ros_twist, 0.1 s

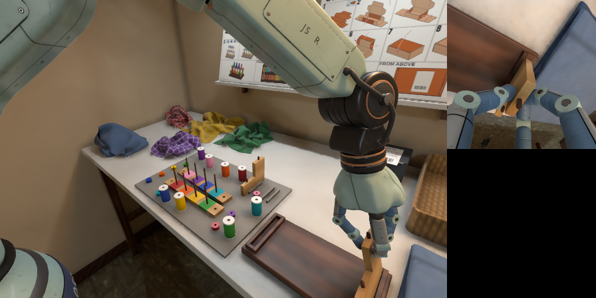R 453 -419 890, -1 -28 -96, 0 -96 28, 6, tips 0 -16 146, 5 6 144, -5 6 143. Base. Camera 108 -431 1228, 62 64 -46, 69 -72 -8

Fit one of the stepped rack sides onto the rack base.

twist: {linear: {x: 0.002, y: -0.032, z: -0.006}, angular: {x: 0.50, y: 0.02, z: 0.00}}
gripper: {position: 0.008}
thumb: {thumb_x: 0.000, thumb_y: 0.000, thumb_z: 0.000}
index: {index_x: 0.000, index_y: 0.000, index_z: 0.000}
middle: {middle_x: 0.000, middle_y: 0.000, middle_z: 0.000}
cmd_vel: {linear: {x: 0.000, y: 0.000}, angular: {z: 0.00}}
